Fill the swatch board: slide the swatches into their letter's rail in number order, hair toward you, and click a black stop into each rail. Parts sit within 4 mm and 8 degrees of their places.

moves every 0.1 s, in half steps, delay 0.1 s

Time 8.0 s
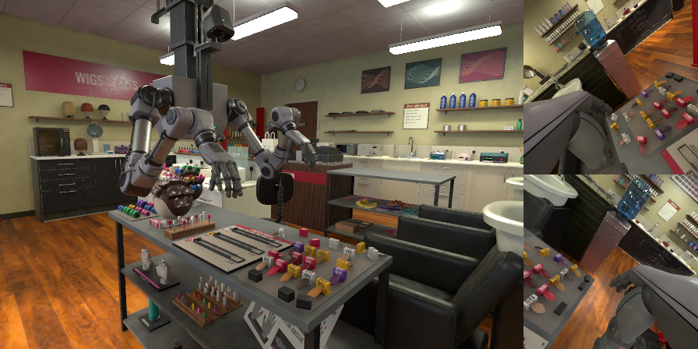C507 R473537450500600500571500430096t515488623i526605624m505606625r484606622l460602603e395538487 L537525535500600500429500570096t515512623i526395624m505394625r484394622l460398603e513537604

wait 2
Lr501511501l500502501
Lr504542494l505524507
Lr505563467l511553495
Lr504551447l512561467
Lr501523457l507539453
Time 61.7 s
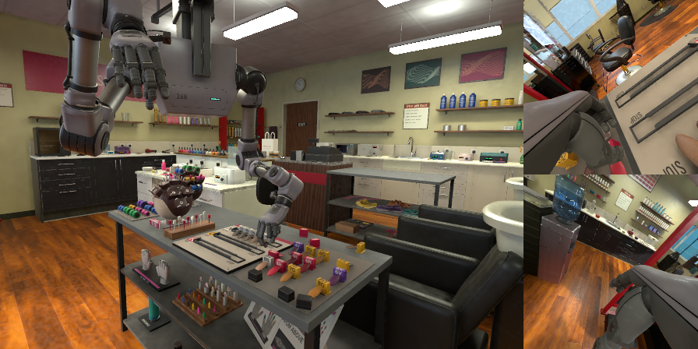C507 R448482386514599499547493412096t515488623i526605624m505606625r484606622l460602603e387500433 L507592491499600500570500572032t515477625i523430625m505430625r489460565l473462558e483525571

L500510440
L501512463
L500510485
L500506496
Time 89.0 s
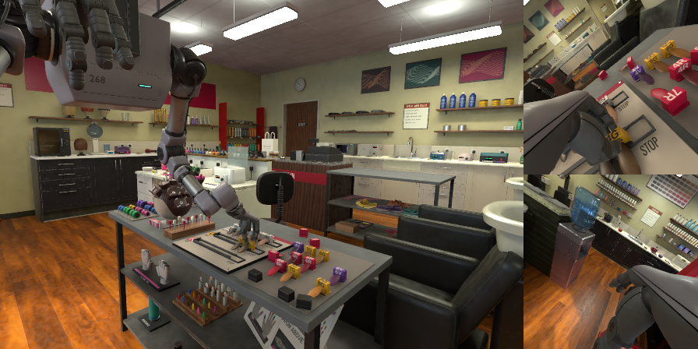C507 R453482330513599504574493433096t515488623i526605624m505606625r484606622l460602603e380500353 L490597509502600502429503430011t516468624i521441625m505442625r488457556l472459551e410515532

L502488499t500501500i500499500m500499500
L506478500
L525474497i500499500
L546476492t500500499i500499500m500499500
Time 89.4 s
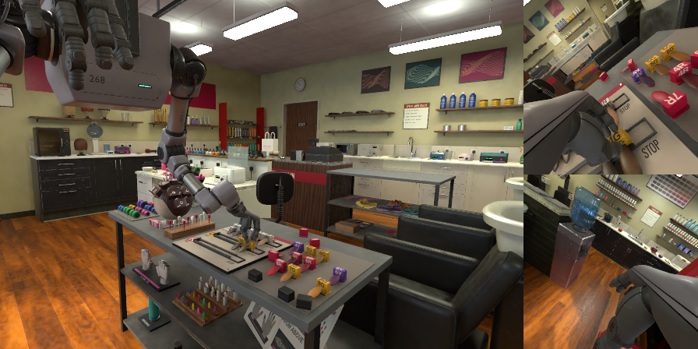C507 R453482330513599504574493433096t515488623i526605624m505606625r484606622l460602603e380500353 L491594509502600502429502430015t515470624i522440625m505440625r488457556l472459551e410515533

L576484485500502500500t500503500i500495500m500495500r500501502l500501502
L595494484498504501500t500507500i501492500m500491500r500501505l501502505
L603498483499504503500t500508501i501491500m500491500r500501505l501503506
L606498484501504502500t500505500r500501505l500502505
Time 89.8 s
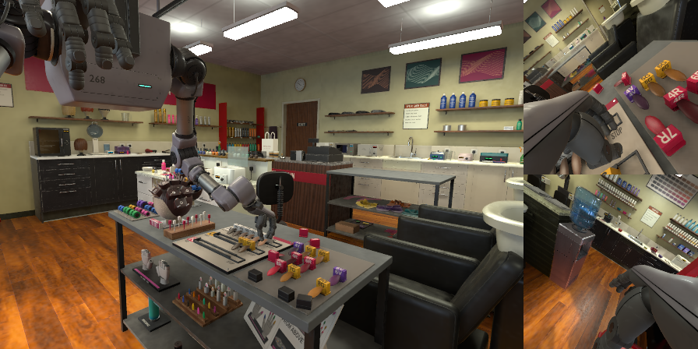C507 R453482330513599504574493433096t515488623i526605624m505606625r484606622l460602603e379500353 L508592506501600501427502431024t515474624i522434625m505434625r488458559l473461554e423518534

L607500482500504500500r500501505l500501504
L605500482500504500500m500499500r500501505
L603498483498504501500
L598498483
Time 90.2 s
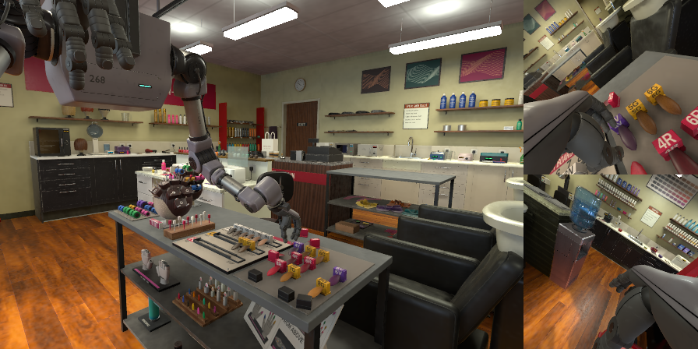C507 R453482330513599504574493433096t515488623i526605624m505606625r484606622l460602603e380500353 L530592502500600501426501433032t515477624i523430625m505430625r489460565l473463559e442521529

L578502486500502500500
L558506490
L532510494500502500500
L512512497
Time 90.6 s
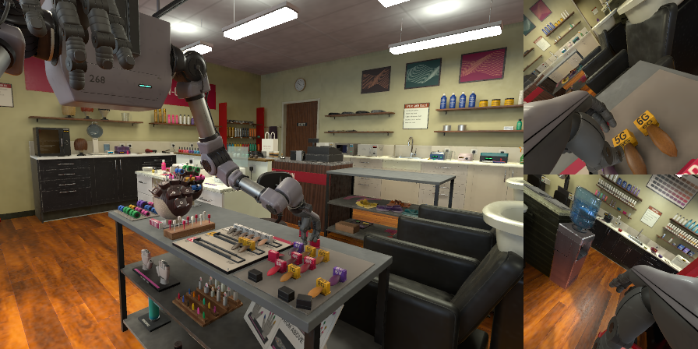C507 R453482330513599504574493433096t515488623i526605624m505606625r484606622l460602603e380500353 L546592499500600500425500434032t515477624i523430625m505430625r489460566l473463559e456522521

L502510499
L500506500
hold
hold
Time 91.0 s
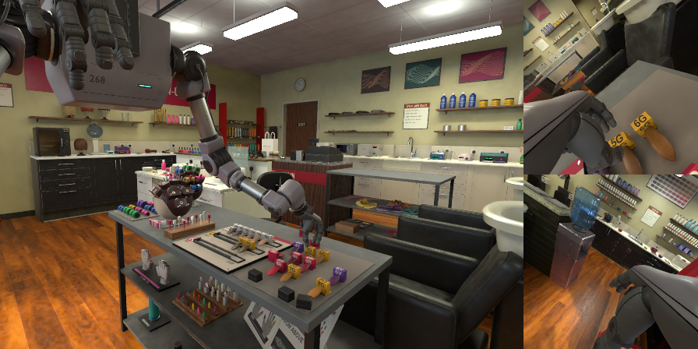C507 R453482330513599504574493433096t515488623i526605624m505606625r484606622l460602603e380500353 L547594499500600500424500435032t515477624i523430625m505430625r489460566l473463559e458522519

hold
L500514500499500498500t500498500i500504500m500503500
L501526502t500496500i499505500m500505500
L500524500i499505500
L500512500t500497501i499506500m500505500
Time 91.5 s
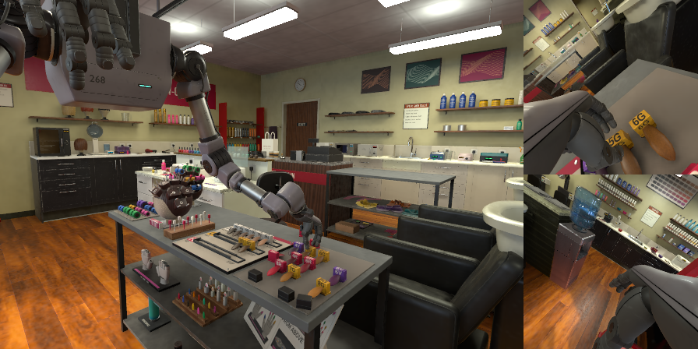C507 R453482330513599504574493433096t515488623i526605624m505606625r484606622l460602603e380500353 L547597499500600500424500435028t515475624i522433625m505432625r489460566l473463559e458523518

Lt500497501i499506500m500505500
L501502502t500497500i499506500m500505500
Lt500495500i499506500m500505500
Lt500495500i499506500m500505500
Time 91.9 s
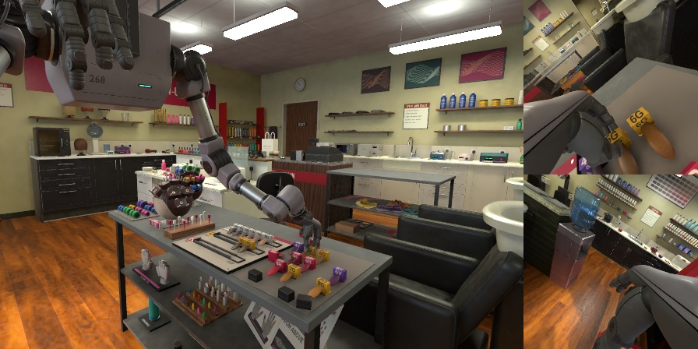C507 R453482330513599504574493433096t515488623i526605624m505606625r484606622l460602603e380500353 L547599500500600500424500435017t515471625i522439626m505438625r489460566l473463559e458523517

Lt499500500i500501500m500505500
L500498500t500495498i500504498m500501499
L499486498t501487496i499507497m500504497r500500498l500499498
L497470499t502479493i499510496m500506496r500500497l500500497
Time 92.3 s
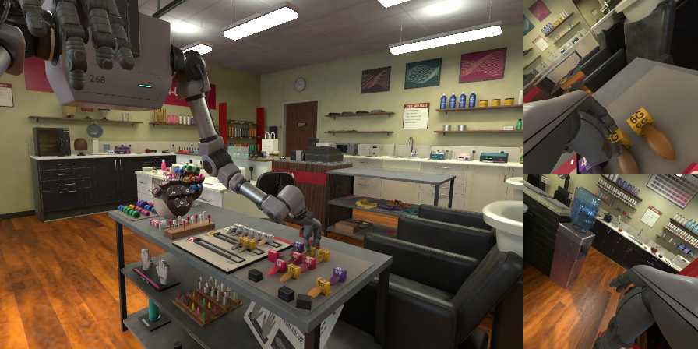C507 R453482330513599504574493433096t515488623i526605624m505606625r484606622l460602603e380500353 L547599500500600500424500435014t515471625i521442626m505442626r489460566l473463559e458523517

L488452503498500501500t503478493i499511496m500509496
L474446504496500501500r500500497l500500498
L446454504493498503500r500500497l500500498
L419470506489498504500l500500498
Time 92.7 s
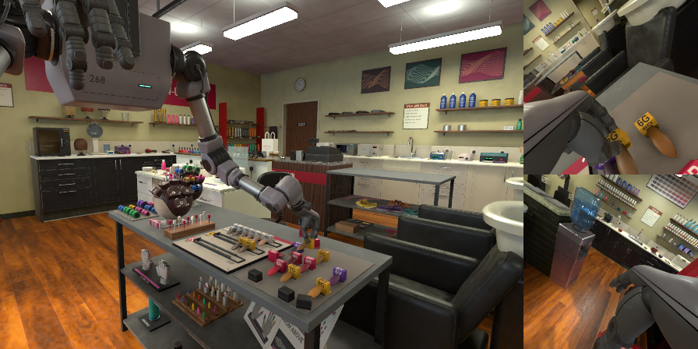C507 R453482330513599504574493433096t515488623i526605624m505606625r484606622l460602603e379500353 L544590500500600498424499435011t515469624i521442625m505442625r489460563l473463556e455521524

L400488509487498505500r500500497l500500498
L390498509486498503500
L392502508486498503500r500499497l500499498
L392506508485500506500
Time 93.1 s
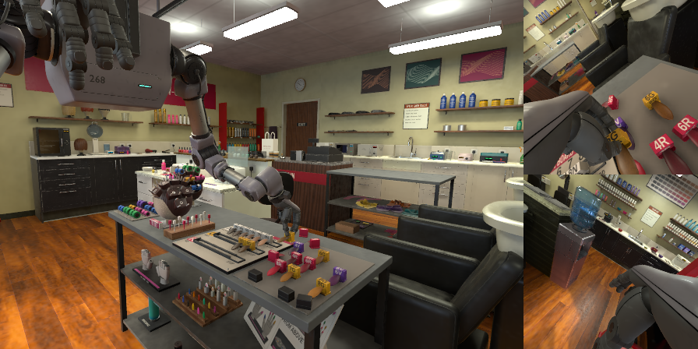C507 R453482330513599504574493433096t515488623i526605624m505606625r484606622l460602603e379500353 L524585501498599490425492434011t515469624i521442625m505442625r489460559l473462554e441517537

L404516508487500505500
L419528506489498504500r500499498l500499499
L439532503491498504500
L463528504494500502500
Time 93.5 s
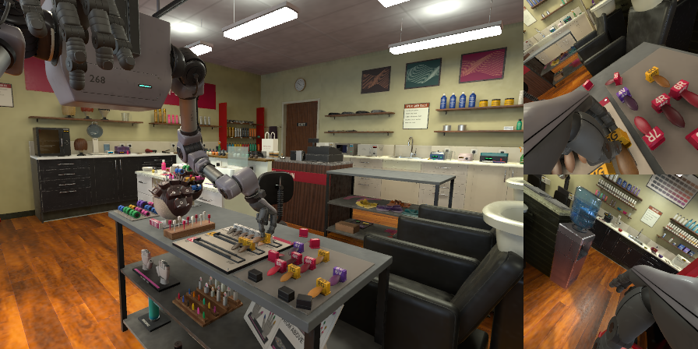C507 R453482330513599504574493433096t515488623i526605624m505606625r484606622l460602603e380500353 L503589502495598480426483434011t515469624i521442625m505442625r488458557l473461552e425513543

L484518504r500499500l500499499
L496510501
hold
hold
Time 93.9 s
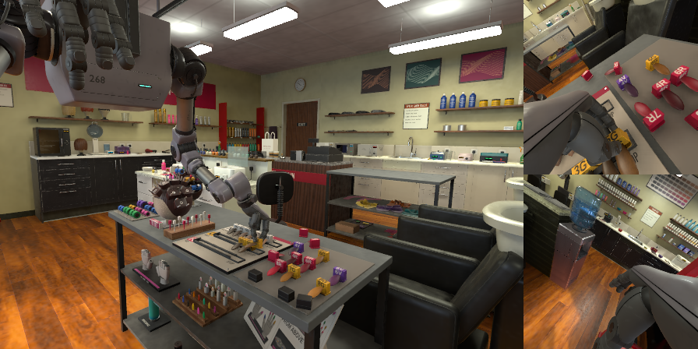C507 R453482330513599504574493433096t515488623i526605624m505606625r484606622l460602603e380500353 L498593503494597478427481435011t515469624i521442625m505442625r488457556l472460551e420512542

L500500500
hold
L500502500498498501500
L502510499499494503500
L503518501500490504500
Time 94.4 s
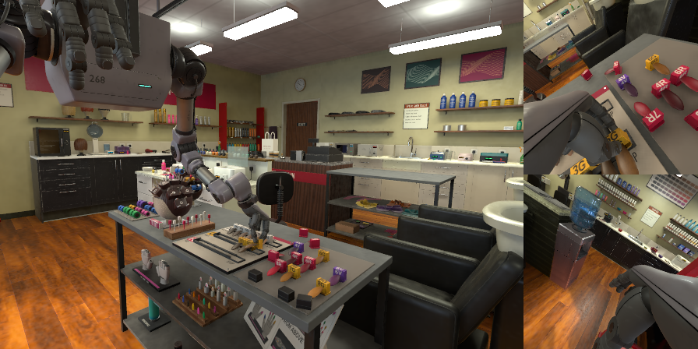C507 R453482330513599504574493433096t515488623i526605624m505606625r484606622l460602603e380500353 L498593503494597477427480434011t515469624i521442625m505442625r488457556l472460551e420512542

L502514506499492503500
L502506510500496500500
L500504506514498497500
L497506493527498492500
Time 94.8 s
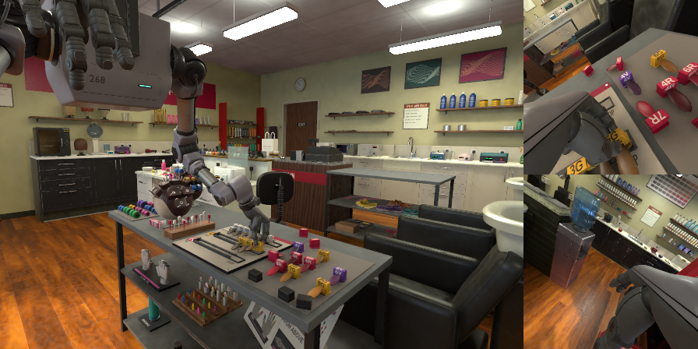C507 R453483330513599504574493433096t515488623i526605624m505606625r484606622l460602603e380500353 L499596504494597478431480431011t515469624i521442625m505442625r488457556l472460551e422513542

L494508485532498489500
L492506490533500491500
L486504501521500494500
L481504512
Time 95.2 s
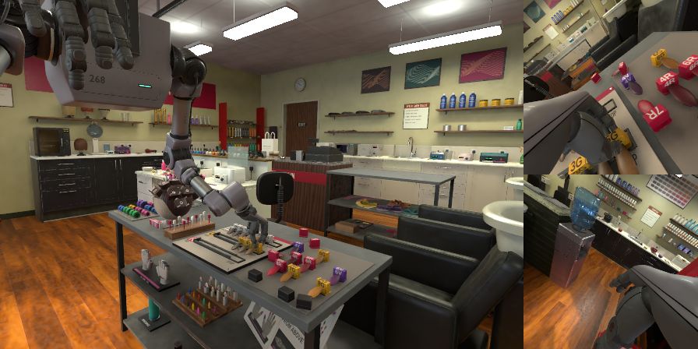C507 R453482330513599504574493433096t515488623i526605624m505606625r484606622l460602603e380500353 L498597502500600499431500428011t515469624i521442625m505442625r488457556l472460551e417519529

L477502522
L474500526
L473502524
L479502519
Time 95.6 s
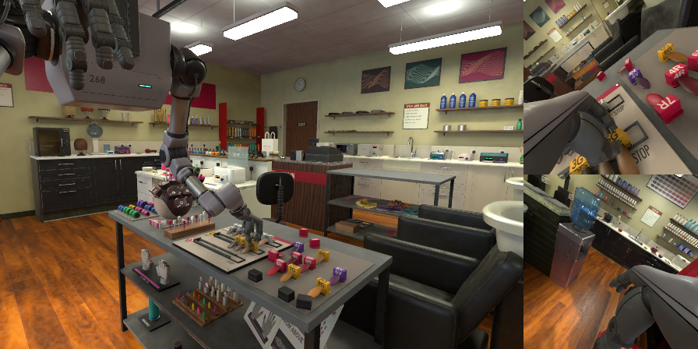C507 R453482330513599504574493433096t515488623i526605624m505606625r484606622l460602603e380500353 L493597507501600501431501428011t515469624i521442625m505442625r488457556l472460551e413517530

L488500509
hold
L500502500
hold
Lt502485495i499509497m500506497
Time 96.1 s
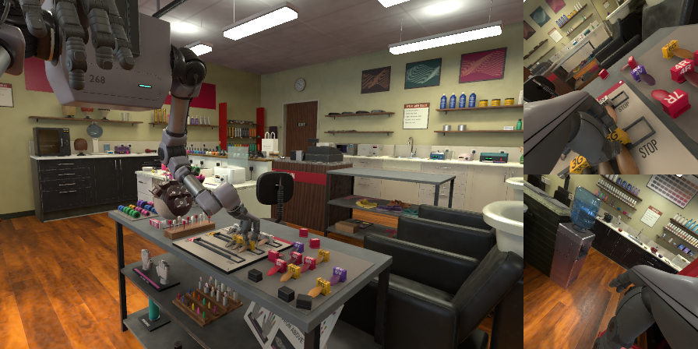C507 R453482330513599504574493433096t515488623i526605624m505606625r484606622l460602603e380500353 L491597509501600501431501428011t515469624i521442625m505442625r488457556l472460551e411515532

L500500500t501495499i500503499m500502499
L500498500t500501500i500499500m500499500
L502488499
L506478498i500499500m500499500
L523474493t500501500i500499500m500499500
L545476489t500503500i500497500m500497500
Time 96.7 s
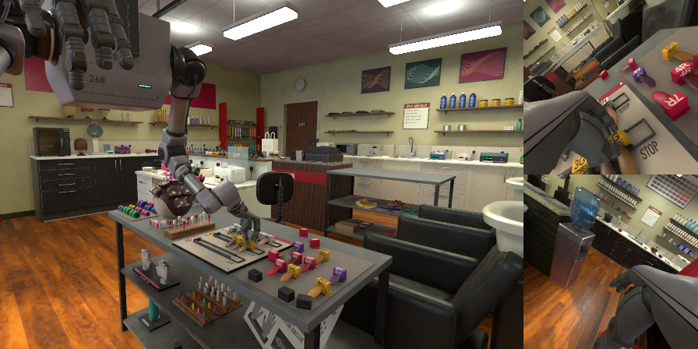C507 R453482330513599504574493433096t515488623i526605624m505606625r484606622l460602603e380500353 L491595509501600500431501428015t515471625i522441626m505441625r488457556l472460551e411515533

L574486480t500506500i501491500m500492500r500502504l500501503
L590496473501500502500t500507500i501490500m500490500r500501505l501502505
L600498469t500504500r500501505l501502506
L604498470t500501500r500501505l500501505
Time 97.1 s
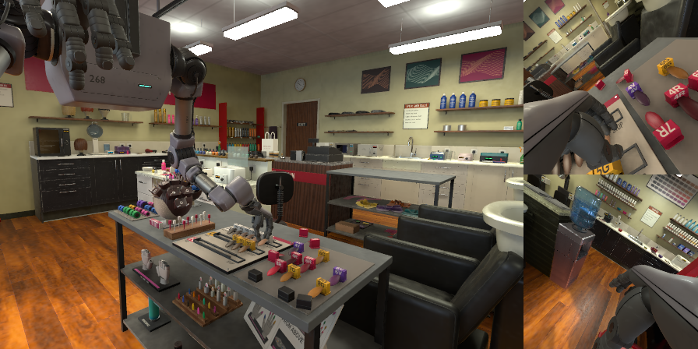C507 R453482330513599504574493433096t515488623i526605624m505606625r484606622l460602603e380500353 L505592505501600500431501428027t515476625i522433626m505434625r488459559l473461554e423519531

L605500471r500501505
L602500470r500501504l500500502
L602500470
L600498471
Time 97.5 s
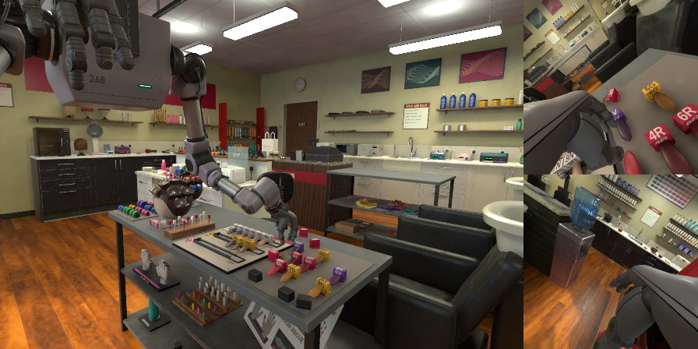C507 R453482330513599504574493433096t515488623i526605624m505606625r484606622l460602603e380500353 L527592498500600501431501428032t515477625i523430626m505430625r489460565l473462559e442524523

L597498473498500501500
L593498474
L579502477
L555506482
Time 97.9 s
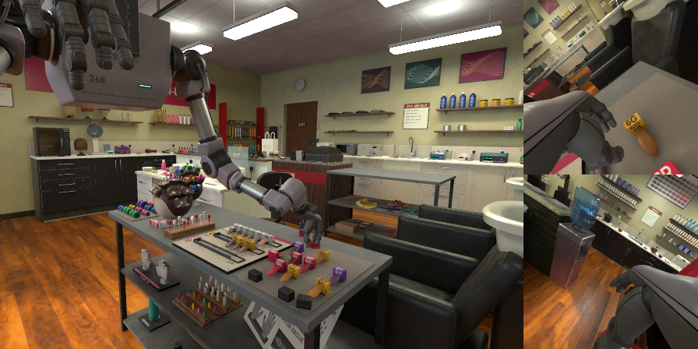C507 R453482330513599504574493433096t515488623i526605624m505606625r484606622l460602603e380500353 L548592492499600500431499428032t515477625i523430626m505430625r489460566l473462559e460524511

L530510490
L514512497
L502510499
L500506500
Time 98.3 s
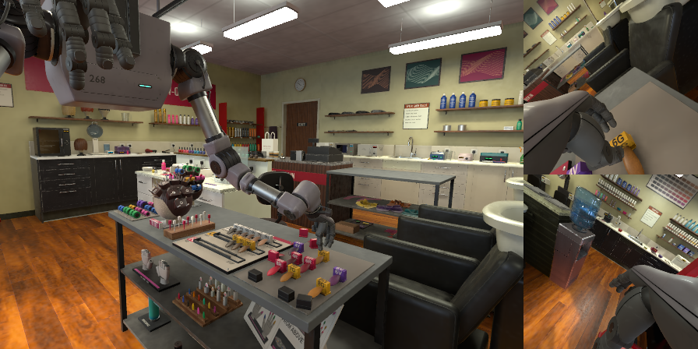C507 R453482330513599504574493433096t515488623i526605624m505606625r484606622l460602603e380500353 L557594490500600500431500428032t515477625i523430626m505430625r489460566l473462559e467522504

hold
hold
hold
L498512501t500496500i500505500m500503500
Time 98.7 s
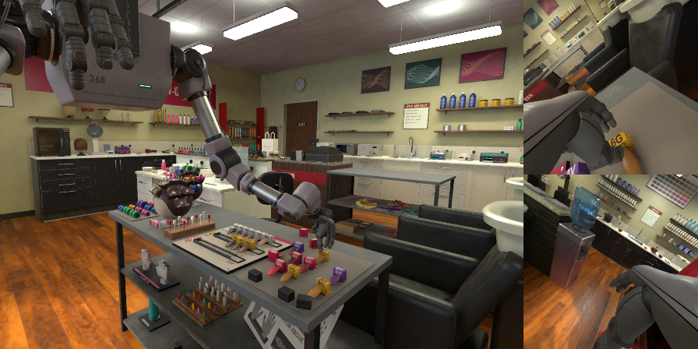C507 R453482330513599504574493433096t515488623i526605624m505606625r484606622l460602603e380500353 L557594490500600500431500428032t515477625i523430626m505430625r489460566l473462559e467522504

L498524501t500494500i499506500m500505500
L497524499i499507500
L500514500t500495500i499507500m500505500
Lt500496500i499507499m500505500
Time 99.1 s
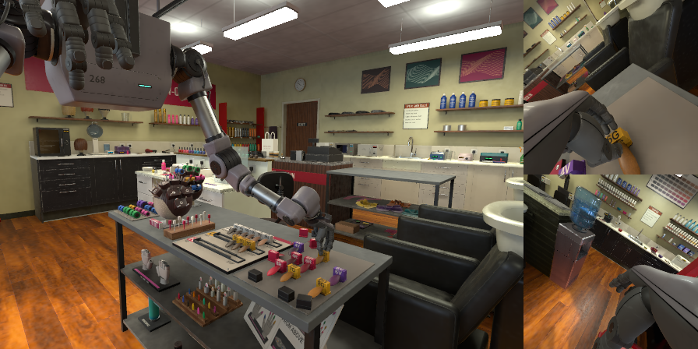C507 R453482330513599504574493433096t515488623i526605624m505606625r484606622l460602603e380500353 L556598490500600500431500428021t515471625i522436626m505434625r489460566l473462559e468523502

Lt500496500i499507499m500505500
Lt499500500i500503500m500505500
Li500501500m500505500
Lt500500499m500502500
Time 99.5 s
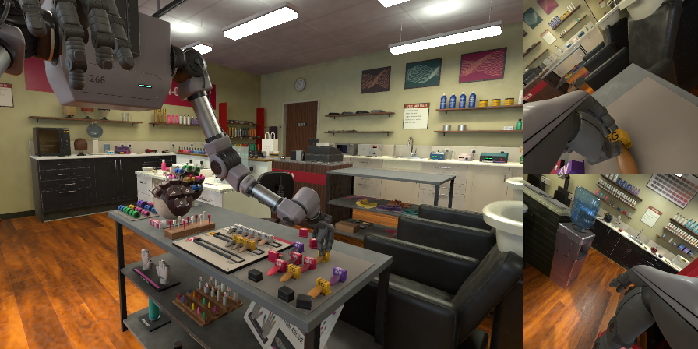C507 R453482330513599504574493433096t515488623i526605624m505606625r484606622l460602603e380500353 L557599490500600500431500428015t515470625i521441626m505440625r489460566l473462559e468522502

L500498500t501489497i500505498m500502498
L497486499t502481495i499509497m500505497r500500497l500500498
L494470500t503477493i499511496m500508496
L477454507497500499500r500500497l500500497
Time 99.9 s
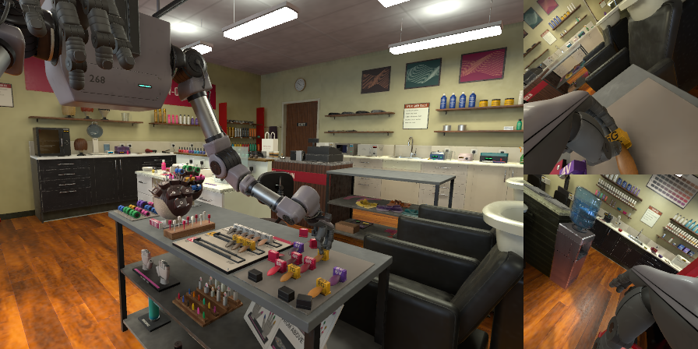C507 R453482330513599504574493433096t515488623i526605624m505606625r484606622l460602603e380500353 L556596490500600500431500428012t515468624i521442626m505441625r489460564l473462558e467523502

L453446512494502500500i499512495m500509496r500500497
L426456519491502504500t502480493l500500498
L404472523489502504500r500500497l500500498
L394488525488504503500
